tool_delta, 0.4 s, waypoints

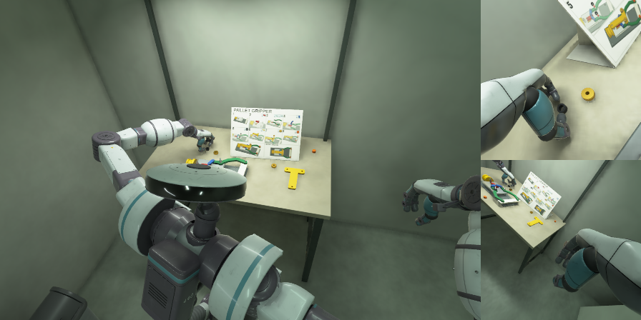R 501 690 486, 0 100 0, -1 0 100, 28, tips 22 33 153, 34 82 155, 9 82 154. L -279 1061 1308, -1 100 0, -59 -1 -81, 20, tips 24 -30 133, 25 -87 135, 9 -54 93. Base. Camera 1075, -4 67 74, 100 6 0

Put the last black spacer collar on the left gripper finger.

R500500500500500500501t500500500m500500500 L500500515500500500501t500500500i500500500m500500500
